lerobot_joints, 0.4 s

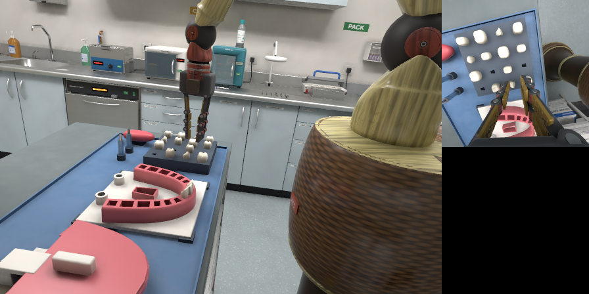R joints 28 14 37 100 2 28 -104, 466 -226 117, 0 2 -100, -96 27 0, 26. Torso joints 348. Base. Camera 415 565 404, -4 -92 -38, -100 0 10
{"j1.pos": 28.1, "j2.pos": 14.5, "j3.pos": 37.2, "j4.pos": 100.4, "j5.pos": 2.0, "j6.pos": 28.1, "j7.pos": -103.9, "grip.pos": 19, "t1.pos": 348.4, "forward.pos": 0.0, "left.pos": 0.0, "turn_left.pos": 0.0}

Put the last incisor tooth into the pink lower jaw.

{"j1.pos": 37.1, "j2.pos": 21.1, "j3.pos": 34.7, "j4.pos": 92.1, "j5.pos": 0.5, "j6.pos": 32.1, "j7.pos": -118.6, "grip.pos": 19, "t1.pos": 348.4, "forward.pos": 0.0, "left.pos": 0.0, "turn_left.pos": 0.0}
